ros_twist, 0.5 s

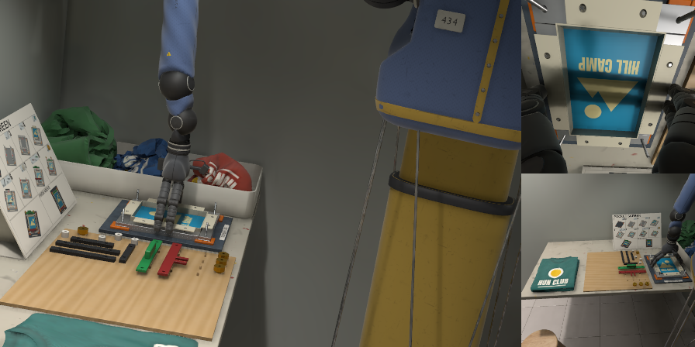R 141 -684 36, 0 0 -100, 95 31 0, 152, tips 0 -109 165, 15 105 169, -15 105 169. Camera 2032 233 803, -90 -33 -28, -38 91 15

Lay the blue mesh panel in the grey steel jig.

twist: {linear: {x: 0.001, y: 0.001, z: -0.004}, angular: {x: 0.00, y: 0.00, z: 0.00}}
gripper: {position: 0.152}
thumb: {thumb_x: 0.000, thumb_y: 0.000, thumb_z: 0.000}
index: {index_x: 0.000, index_y: 0.000, index_z: 0.000}
middle: {middle_x: 0.000, middle_y: 0.000, middle_z: 0.000}
